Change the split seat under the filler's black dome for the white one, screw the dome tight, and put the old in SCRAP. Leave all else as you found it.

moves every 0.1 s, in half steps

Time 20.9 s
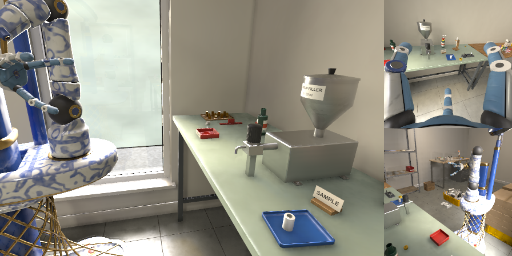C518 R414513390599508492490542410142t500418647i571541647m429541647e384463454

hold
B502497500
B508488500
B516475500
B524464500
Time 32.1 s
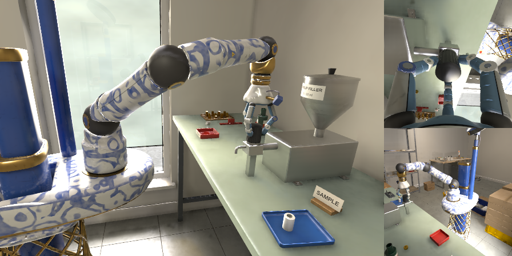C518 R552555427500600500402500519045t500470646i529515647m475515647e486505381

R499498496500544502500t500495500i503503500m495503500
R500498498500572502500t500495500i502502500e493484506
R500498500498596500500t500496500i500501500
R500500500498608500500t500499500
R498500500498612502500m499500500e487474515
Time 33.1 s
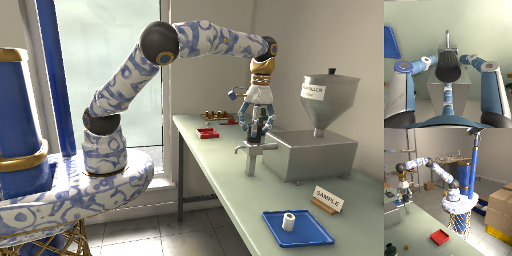C518 R552555427500600500539500592054t500465647i530517647m470518647e480492389

R500498500500616500500
R500498500498614500500e490478522
R500498502498614502500
R500500500500616502500
R500500500500616500500e489480527
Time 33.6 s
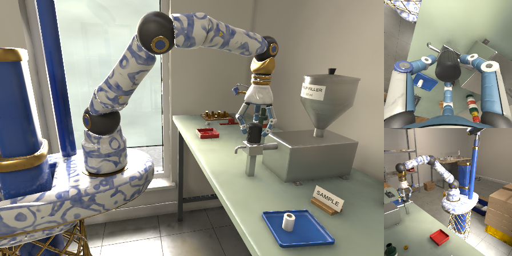C518 R552555427500600501599500513054t500465647i530517647m470518647e477486395

R500498500498614500500
R500498500498614500500
R500500500500616500500e493484524
R498500500500616500500
R500500500500614502500
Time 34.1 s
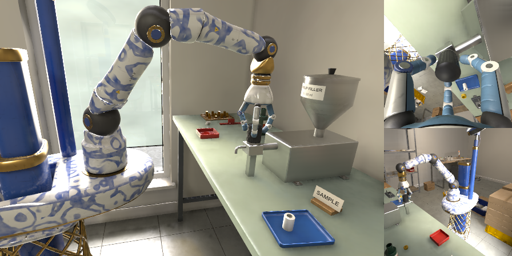C518 R552555427500600501561500421054t500465647i530517647m470518647e475482402

R500498500498614502500
R500498500498614500500e496490521
R500500500498616500500
R500500500500614500500
R500500500500586500500
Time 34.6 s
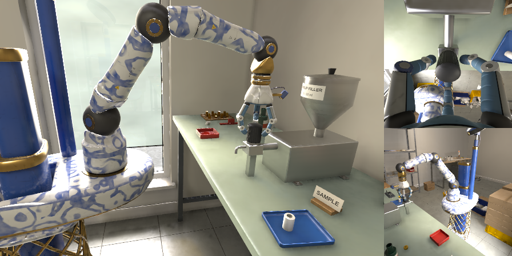C518 R552555427500600501465501406054t500465647i530517647m470518647e474479409

R500498500500542500500
hold
hold
hold
R500500500500496500500t500505500i496498500m504497500
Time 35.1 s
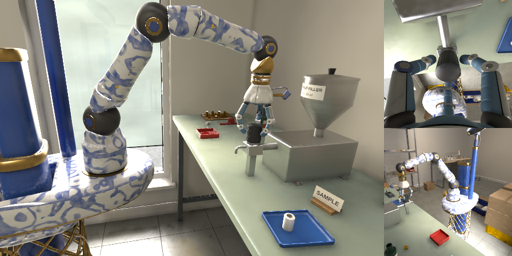C518 R552555427500600501456501410054t500465647i530517647m470518647e473479410

R500500500500494500500
R500500500500494500500t500505500i496498500m504497500
R500500498500492500500t500505500i496498500m504498500
R500500498500486500500t500505500i496497500m505498500
R500500500500474500500t500501500i499500500m501500500
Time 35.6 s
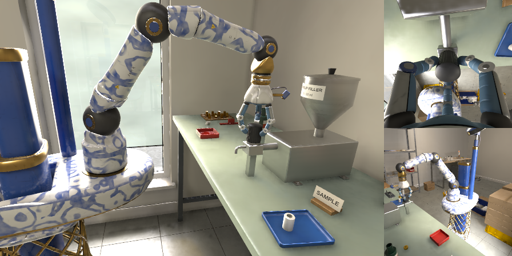C518 R552555427500600501465501406043t500471647i526515647m474515647e474479410

R500500500500438500500t500505498i494496498m507497498e504506483
R500500500500400500500t500511496i488492495m513493495
R500500498502380498500t500514494i483489492m518490492
R498500500502376498500i484490493e504512471
R498500500502376500500
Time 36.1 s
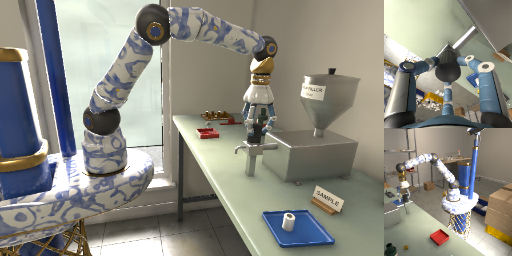C518 R552555427500600500544500410041t500472646i525514646m475514646e474481404

R500498500500374500500
R500498500502374498500e508516470
R500500498502376500500
R500498498502376500500
R500498500500376500500e510522469
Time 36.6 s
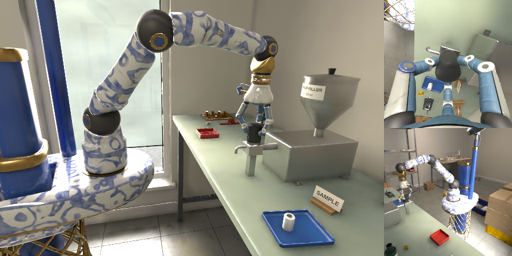C518 R552555427500600500599500512041t500472646i525514646m475514646e477485397

R500500500502374498500
R500500500502374500500
R498498500502376500500e512528471
R500500500502376500500
R500500500502374498500
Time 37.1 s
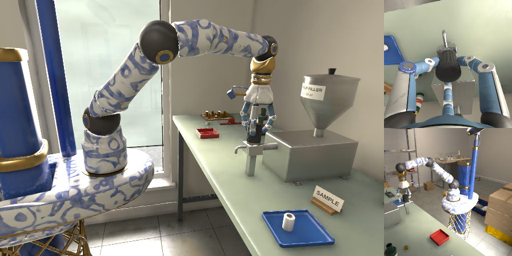C518 R552555427500600501532499595041t500472646i525514646m475514646e480492389

R500500500502374498500e515532474
R498500500500376500500
R500500500500376500500
R498500500502376500500e516534480
R498500500502376500500
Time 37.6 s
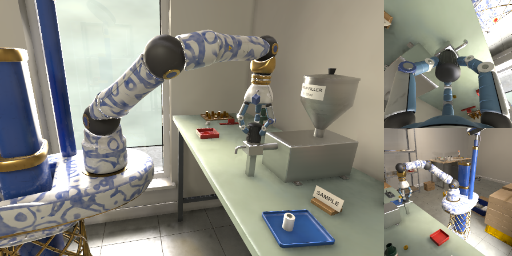C518 R552554427500600501429499570041t500472646i524514646m474514646e483500384

R498500500502374498500
R498500500502382498500e513530485
R500500500500424500500
hold
R498500500500496500500
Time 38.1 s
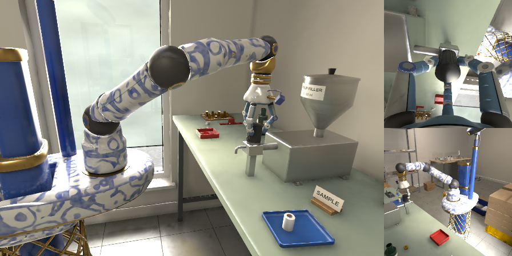C518 R552554427500600500401500510041t500472646i524514646m474514646e486505381

hold
Rt500510497i489493495m513493495
R498500500500504500500t500503499i496498499m504498499
R500500500500506500500t500499500i501500500m499500500
R500500500500508500500t500499500i501501500m499501500
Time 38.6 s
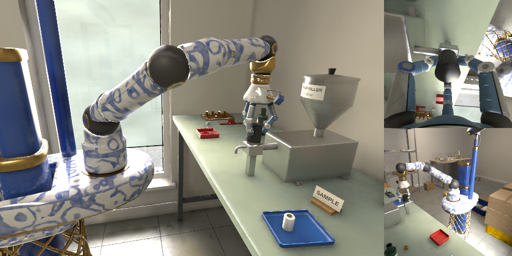C518 R552554427500600500401500513044t500470646i525514647m473514647e486505381

R500500500500512502500t500499500i501501500m499501500
R500500500500538502500t500498500i501502500m498501500
R500500500500568500500t500497500i503502500m497501500e493486506
R498500500498596500500
R500500500498610500500i503502500m498501500
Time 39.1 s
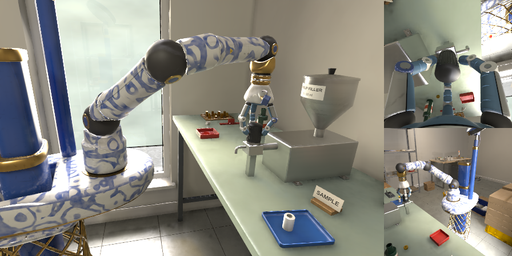C518 R552555427500600500422500563051t500466646i528517647m470516647e484502382

R500498500498618500500t500499500i502501500m499501500e487472515
R500498500500618502500t500499500
R500500500500618502500m500501500
R500500500498620500500e488470521
R500498500498620500500
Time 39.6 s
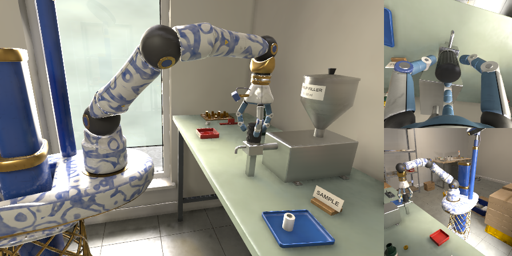C518 R552555427500600500518500598053t500465646i530517647m470517647e481494387

R500498500500618500500
R500498500500618502500e489474523
R500500500500620502500
R502500500498620502500
R500500500498618500500e489478527
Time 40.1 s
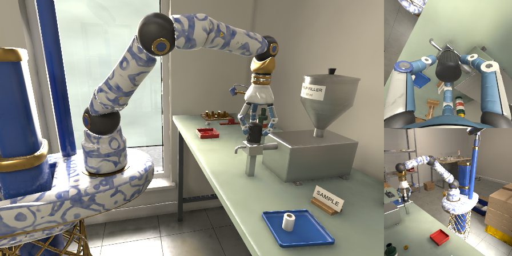C518 R552555427499600500595500532053t500465646i530517647m470517647e478487394

R500498502498618500500
R500500498500618500500
R500498500500618500500e491482526
R498498500498618502500
R500500500498620502500
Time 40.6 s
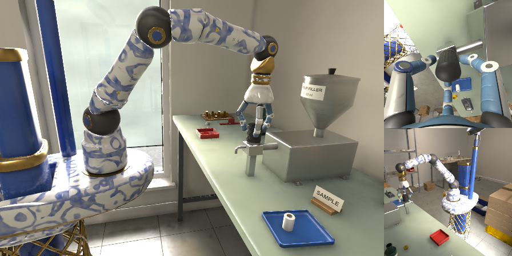C518 R552554427499600500574501432053t500465646i530517647m470517647e475483401

R500500502498620500500e493488524
R500500500498618500500
R500500498500618500500
R500498500500618500500
R498498500498612500500e496492519
